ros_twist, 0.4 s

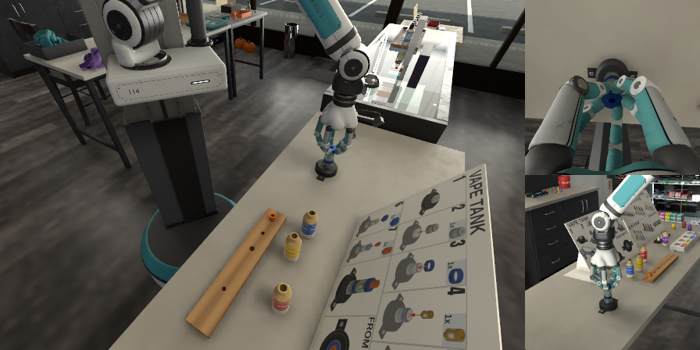R 422 457 975, 0 0 -100, -22 -98 0, 23, tips 0 -19 146, 15 -12 145, 14 13 145, -5 20 145, -20 -3 146. Camera 904 21 1434, -67 29 -69, 38 92 1

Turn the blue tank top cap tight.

twist: {linear: {x: 0.000, y: -0.001, z: 0.000}, angular: {x: 0.00, y: 0.00, z: -0.03}}
gripper: {position: 0.024}
thumb: {thumb_x: 0.000, thumb_y: -0.034, thumb_z: 0.017}
index: {index_x: 0.028, index_y: -0.053, index_z: 0.026}
middle: {middle_x: 0.054, middle_y: 0.018, middle_z: 0.027}
ring: {ring_x: 0.008, ring_y: 0.062, ring_z: 0.026}
little: {little_x: -0.061, little_y: 0.022, little_z: 0.031}
